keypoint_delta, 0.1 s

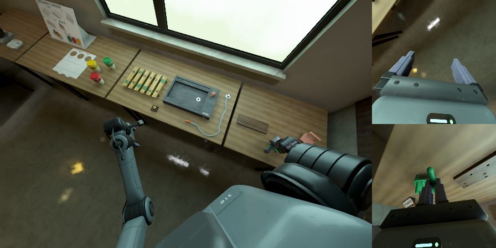R 589 834 153, 28 94 18, -54 0 84, 12. L -302 714 173, 1 100 1, 32 1 -95, 94. Base. Camera 915, 0 94 34, 100 0 0

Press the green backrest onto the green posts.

R542480493496500501511500484 L500500500 B500500500
